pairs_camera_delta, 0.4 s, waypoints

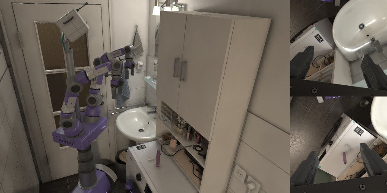R -195 -12 1458, -1 90 43, 34 -40 85, 82. L -128 -173 1735, -1 91 41, 37 -38 85, 94. Camera 1163, 2 -90 -43

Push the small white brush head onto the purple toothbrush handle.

R: position x=+63 y=+127 z=+38 rotation rx=+0.2 ry=-8.0 rz=-10.8 grip=-26 | L: position x=+45 y=+85 z=+16 rotation rx=-8.6 ry=+12.6 rz=-4.3
